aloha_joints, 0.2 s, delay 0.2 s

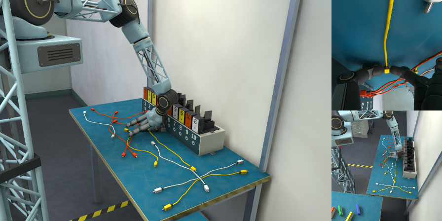R joints -13 89 -28 87 -78 -58 -56, 700 48 811, 10 53 -84, -89 42 16, 13, tips 0 -19 158, 30 125 157, 0 17 160, -30 125 157. Torso joints 843. Camera -370 -868 1493, 74 56 -37, 61 -79 4
[-0.225, 1.561, -0.482, 1.512, -1.358, -1.010, -0.977, 0.08, 0.000, -0.019, 0.158, 0.030, 0.125, 0.157, 0.000, 0.017, 0.160, -0.030, 0.125, 0.157, 0.843]

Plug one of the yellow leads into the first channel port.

[-0.223, 1.569, -0.480, 1.504, -1.356, -1.007, -0.976, 0.00, 0.000, -0.016, 0.157, 0.030, 0.125, 0.157, 0.000, 0.011, 0.158, -0.030, 0.125, 0.157, 0.843]
